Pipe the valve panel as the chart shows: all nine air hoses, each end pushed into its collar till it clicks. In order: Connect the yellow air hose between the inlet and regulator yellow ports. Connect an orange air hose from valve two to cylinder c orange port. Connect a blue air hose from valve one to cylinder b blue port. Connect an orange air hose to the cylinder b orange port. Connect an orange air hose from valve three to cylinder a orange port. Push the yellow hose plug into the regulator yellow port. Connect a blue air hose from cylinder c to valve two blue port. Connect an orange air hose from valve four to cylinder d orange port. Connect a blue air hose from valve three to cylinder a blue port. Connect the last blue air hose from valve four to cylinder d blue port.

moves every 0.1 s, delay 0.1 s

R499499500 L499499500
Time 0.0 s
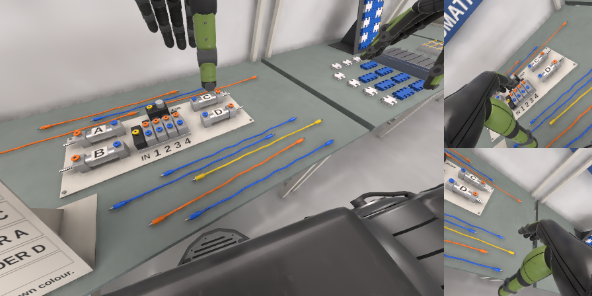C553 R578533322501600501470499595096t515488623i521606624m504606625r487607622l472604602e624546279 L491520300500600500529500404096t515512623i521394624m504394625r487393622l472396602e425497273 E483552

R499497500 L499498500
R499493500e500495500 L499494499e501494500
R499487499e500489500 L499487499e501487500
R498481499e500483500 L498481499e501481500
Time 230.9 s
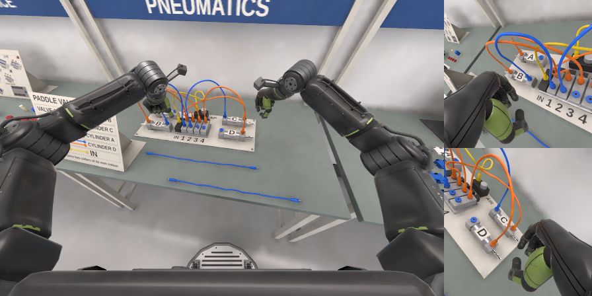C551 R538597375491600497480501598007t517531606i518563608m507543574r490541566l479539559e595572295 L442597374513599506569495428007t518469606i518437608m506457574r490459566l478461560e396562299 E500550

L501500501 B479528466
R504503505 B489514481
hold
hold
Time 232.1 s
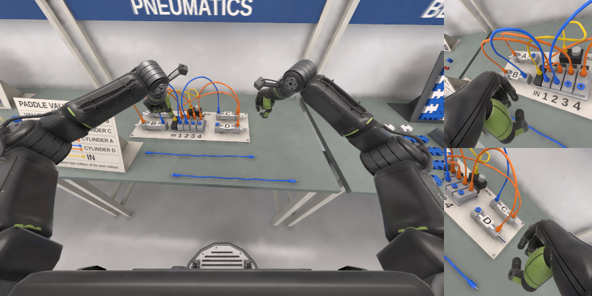C550 R539597376492600497480501598008t517531606i518563608m507543574r490541566l479539559e597572300 L443597375513599505569495428007t518469606i518437608m506457574r490459566l478461560e400562301 E500550

R499499496500501498500 L497499497499502501500
R498499494501501496500 L491499496498505503500
R495501493501502494500 L487501495496507505500
R494505492501503492500 L484505495494509506500
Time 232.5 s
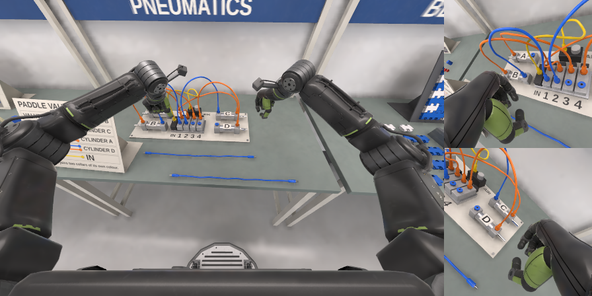C550 R539597375495600498481502598008t517531606i518563608m507543574r490541566l479539559e596572300 L441598374511599502566495425007t518469606i518437608m506457574r490459566l478461560e398562300 E500550

R494508490501503490500 L481508495494512507500
R494510489501503489500 L479510495494513509500
R494511489500504489500 L478511494494514510500
R494512489500504489500 L479512494494514510500
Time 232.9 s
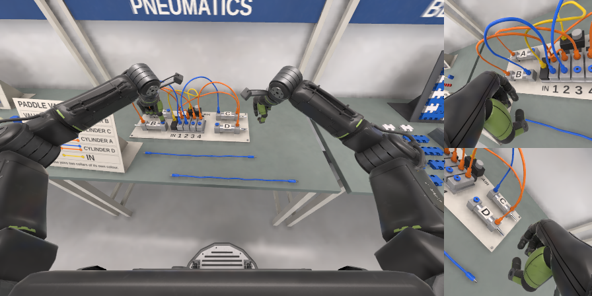C550 R537601371510600498486503599008t517531606i518563608m507543574r490541566l479539559e593572302 L432602372498600492552494415007t518469606i518437608m506457574r490459566l478461560e394562297 E500550

R495513490500504488500 L480513493494514510500
R494515490500503488500 L481514494495514510500
R495516490500503489500 L481516494496514511500
R495518490500504489500 L482518494496514511500
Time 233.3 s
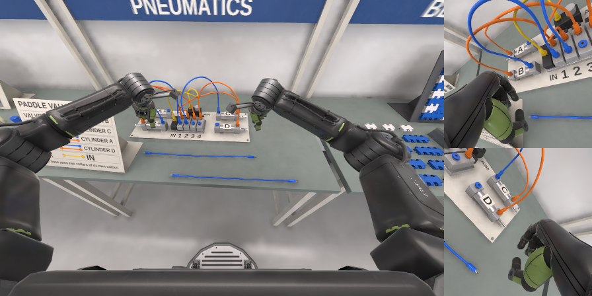C550 R535608367526596497492505600008t517531606i518563608m507543574r490541566l479539559e588574305 L423608370481597486534493406007t518469606i518437608m506457574r490459566l478461560e390563293 E500550

R496521491500504489500 L483520494497514511500
R496523491499504489500 L484521495497514511500e494502494
R497526492499504489500 L485525495498514511500
R497529493499504489500e480508504 L487528495499514511500
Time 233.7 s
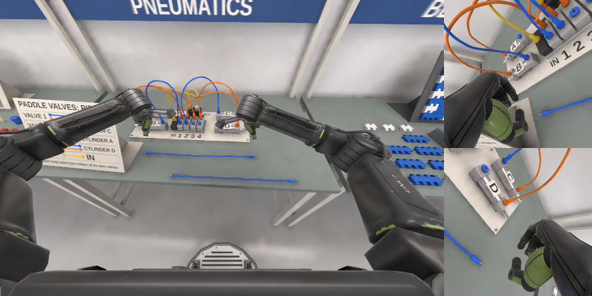C550 R533617363541591494499507600008t517531606i518563608m507543574r490541566l479539559e580577307 L415617368462592487515492401007t518469606i518437608m506457574r490459566l478461560e387564290 E500550

R499532494499504490500 L489531496499512511500
R500533495499503491500 L492532497500511509500
R501531496499502494500 L496530497500508506500
R501524498500501497500 L499524498500505504500
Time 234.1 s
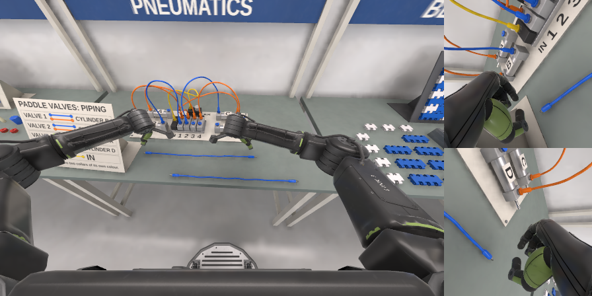C550 R533631361554584490506509599008t517531606i518563608m507543574r490541566l479539559e574583307 L409631367448585494499492400007t518469606i518437608m506457574r490459566l478461560e386569288 E500550

R501515499500501499500 L501514499
hold
hold
hold
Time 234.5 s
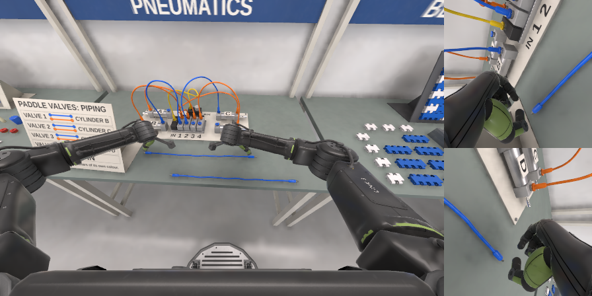C550 R533637361555583489507509599008t517531606i518563608m507543574r490541566l479539559e572585307 L409636367445584495496492400007t518469606i518437608m506457574r490459566l478461560e387571288 E500550

hold
R501499499
R502500499
R502501499
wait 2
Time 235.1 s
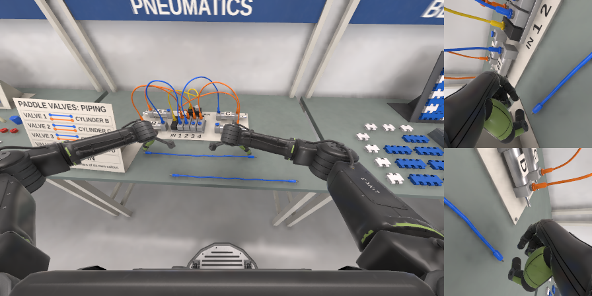C550 R533637361555583489507509599008t517531606i518563608m507543574r490541566l479539559e573585307 L409636367446584495496492400007t518469606i518437608m506457574r490459566l478461560e387571288 E500550

R500507498 L502507498500501500500
R498515497 L503516497
R498522496500501500500 L502524496500502501500
R498524497 L502526497
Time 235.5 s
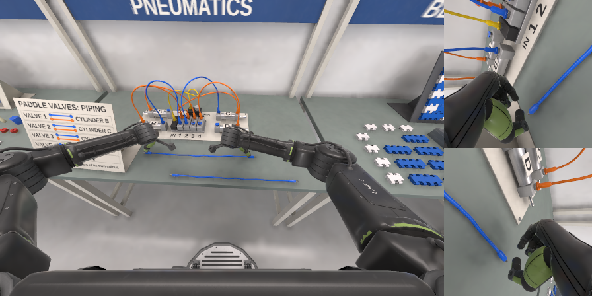C550 R533641361555583489507509599008t517531606i518563608m507543574r490541566l479539559e572586306 L409640367446584495495492400007t518469606i518437608m506457574r490459566l478461560e387573288 E500550

R499523498e492508498 L502524497501501500500
R500518498 L502518498
R501510498 L501509498
R501503499500500500500
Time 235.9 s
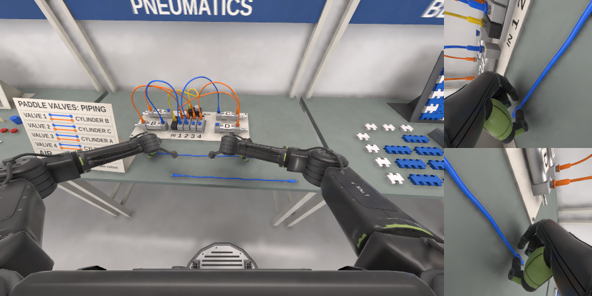C550 R532651360555583488508509599007t517531606i518563607m507543574r490541566l479539559e569590305 L410650366445583497494492400007t518469606i518438607m506457574r490459566l478461560e389578288 E500550

hold
hold
Rt500505500i500496501 Lt500495500i501504501
hold
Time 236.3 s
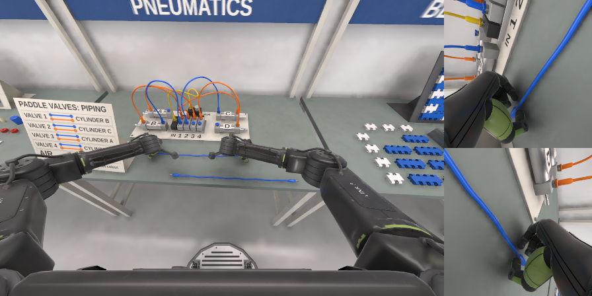C550 R532651361555583488508508599007t517531606i518562607m507543574r490541566l479539559e569591305 L410650367445584497494493400007t518469607i518437607m506457574r490459566l478461560e389578288 E500550

Ri500496501 Li501505501
Ri501495500 Lt500498500i500505500
Rt501501500i501495500 Li500505500
Rt501502500i501495500 Lt500499500i500505500
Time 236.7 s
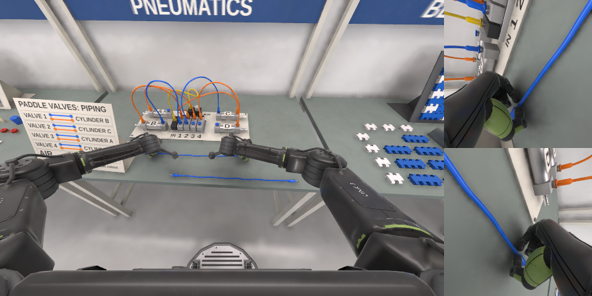C550 R532651361555583489508508599000t517536606i519557608m507543574r490541566l479539559e569590305 L410650367445584498494493400000t518464607i518443608m506456574r490459566l478461560e389578288 E500550

Rt500497500i500495500 Lt500503500i501505500
Ri500496500 Li501505500
Ri500495500 Lt500503500i501505499
Ri501496499 Li501505499
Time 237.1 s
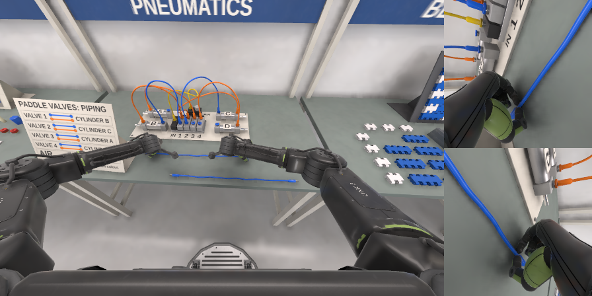C550 R532651361555583489508508599000t517533606i519552608m507543574r490541566l479539559e569590305 L410650367445584498494493400000t518467607i519448608m506456574r490459566l478461560e389578288 E500550

Ri500496499 Lt500499500i500501500
Rt501505498i501496498 Lt501489495i501508495m500500498r500500499l500500499
Rt502514493i503489492m500500497r500500498l500500498 Lt502480489i503515488m500500497r500500497l501500497
Rt503522487i505482485r500500497 Lt503475483i504521482m500500497
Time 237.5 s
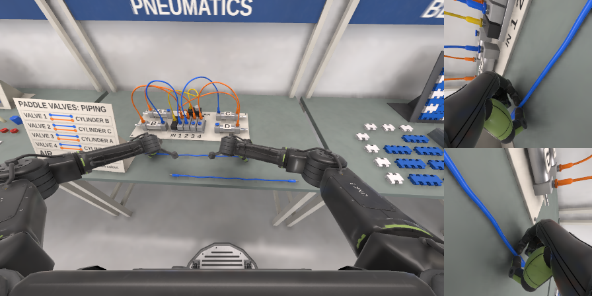C550 R532651361555583489508508599000t518534606i519551608m507543574r490541566l479539559e569590305 L410650367445584498494493400000t518465606i521450607m506456573r490459565l478461559e389578288 E500550

Rt503524485i505479483m500500497l501500497 Lt503476484m500500497r500500497
Rm500500497r500500497 Lt503476484m500500497r500500497l501500498
Rm500500497r500500497l501500498 Li505521483m500500497l500500498
Rt503524484i505479482m500500497l500500498 Lt503476483i505521482m500500497r500500497l500500498
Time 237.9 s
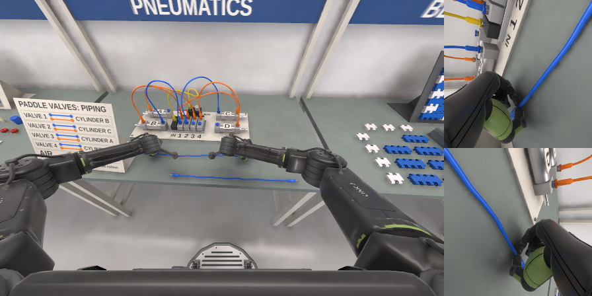C550 R532651361555583489508508599000t518536606i519550608m507544569r490540562l480539556e569591305 L410650367445584498494493400000t518464606i520450607m506456569r490459561l479461555e389578288 E500550

Ri505478481m500500497r500500497l500500498 Lt503475483m500500497r500500497l500500498
Rt503525483m500500497l500500498 Li505522482m500500497l500499498
R501501498m500500497r500500497l500501498 Lm500500497r500499497l500499498
Rm500500497l500501498 Lm500500497l500499498
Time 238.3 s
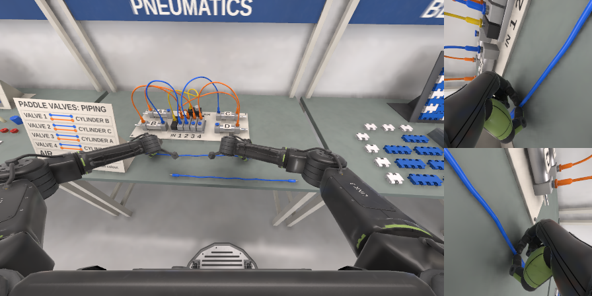C550 R532651361555583489508508599000t518536607i519550608m507544566r491540559l479540553e569590305 L410650367445584498494493400000t518464607i519450608m507456565r490459558l479460553e389578289 E500550

Rr499501498 Li506522481m500499498
R501499498m500501498l500501499 L500499499499500500500r499499499l500499499
R501495498500500502500l500501499 L500494499499500498500m500499499e498495500
R500486498501500505500r500501499 L500486499500500496500r499499499e494490498
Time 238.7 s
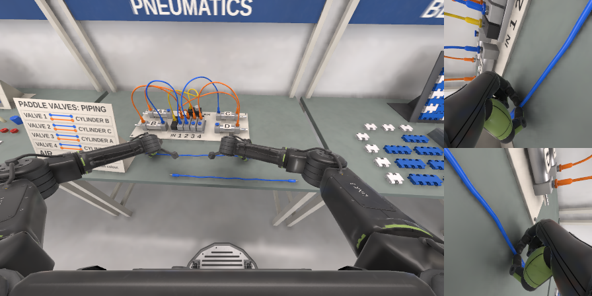C550 R532650360554583488508509599000t518536607i519550608m507544563r490541557l478541552e569590305 L410650366446584497493492401000t517464607i519450608m507455563r490458556l478459551e389577288 E500550

R499475499501501508500t503522485i505480483m500501499l500501499 L502475498500499493500t503477484i505520483r500499499l500499499e491486495
R498465499501501511500t502518489i504483487m500501498r500501498l500501499 L504463497500499489500t502481488i504517487m500499499
R497457498502501513500t501514492i503486490r500501498l500501499 L505455498500499486500t502485492i503513491m500499498r500499499l500499499
R495450498502501515500t501513493i503487491r500501499 L505449498500500484500m500500499r500499499
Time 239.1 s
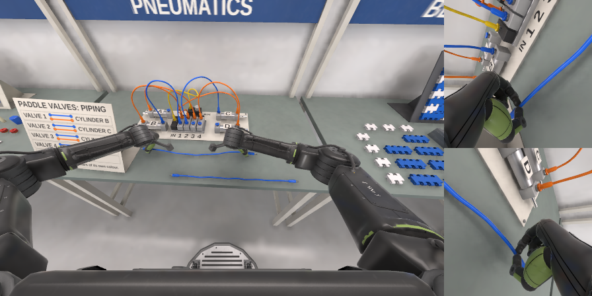C550 R530637360541591490508507599000t518536607i519551609m507546561r490542555l478542551e577586305 L411637366460591497493493400000t517465607i519450608m507454562r490457555l478458550e383570284 E500550

R494447498502501517500t501514492i503486490m500500501r500501500e518482501 L505446498499500483500t502486492i503512491
R493446498501500517500t502517490i504484488 L505445497499501483500t502485491i503513490m500501501l501501500
R492446498501500517500t502519488i504482486 L505446496499501483500t502482489i504515488r500500501
R491447497502500518500t502516490i504485488 L505447495499502483500t502485491i503514490
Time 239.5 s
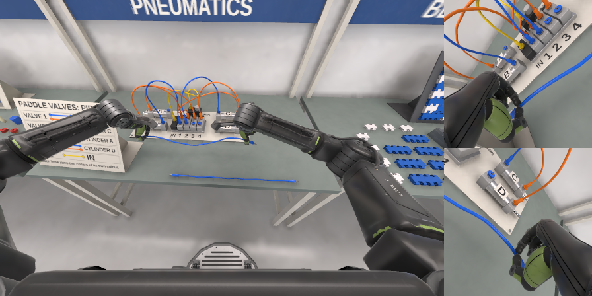C550 R526618360520598492507506600000t518536607i519550609m507545562r490543555l478542550e582581305 L414617365481598496491495401000t517465607i519450608m507455562r490457555l478458550e379564279 E500550

R491448496502499518500t501513493i503487491 L505447494498503482500t502483489i504515488e493484490
R491448496501499518500 L504447494498503482500t502480487i504517486e494484492
R489449495501498518500e505486502 L503448493498504482500t503478486i505519484
R488451494501497517500 L502451491497505482500t502481488i504517487r500500499
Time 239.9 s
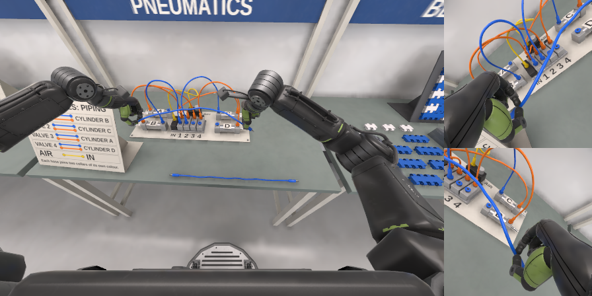C550 R521595359494600495504505600000t518536607i519550609m507545562r490543556l478542550e586575305 L417594363507600495485496401000t517465607i519450608m507455562r490457556l478458550e375556274 E500550

R487452493501497517500 L502453491497506483500t502485491i503513490m500499500
R486457492501497517500 L501457490497507484500i503514490
R486461492501496516500 L500460489497508484500t502486492i503513491
R487468492500496514500 L499466489497508486500t502485492
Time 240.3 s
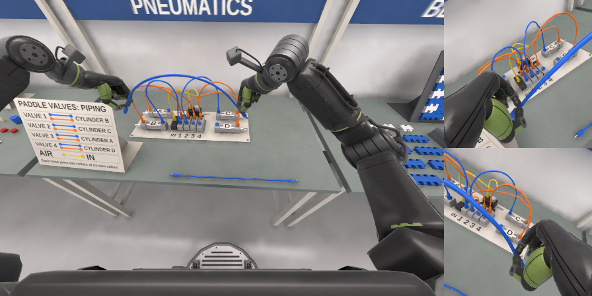C550 R513574356467594496497503600000t518536607i519550609m507545562r490543556l478542550e587571306 L418573358533594488473497404000t518465607i519450608m507454562r490457555l478458550e374553272 E500550

R489475492499496511500 L499474490497507489500t502486492
R491481493500497509500 L499482491497506492500m500501501
R494488495500498506500 L500488493498505495500l500500501
R498495496500498503500 L501493496
